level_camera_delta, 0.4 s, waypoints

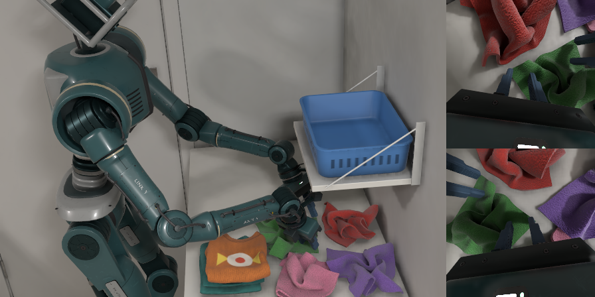R 155 1059 1374, 32 89 34, 73 0 -69, 32. L 172 1064 1503, 33 89 -32, -68 0 -73, 32. Base. Camera 1845, -4 48 88, 100 8 0

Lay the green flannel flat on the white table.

R500507501 L499506501501500500497 B500500500
